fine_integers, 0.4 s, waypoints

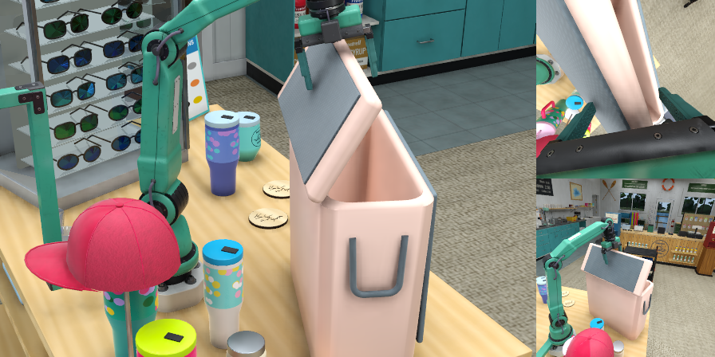R 238 270 1357, 15 18 -97, 49 84 23, 110. Camera 1552 -576 1917, -79 42 -44, 47 89 1
23818,26979,135688,7902,29151,3211,11000

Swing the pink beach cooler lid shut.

24299,32921,131246,6375,31259,-1711,11000
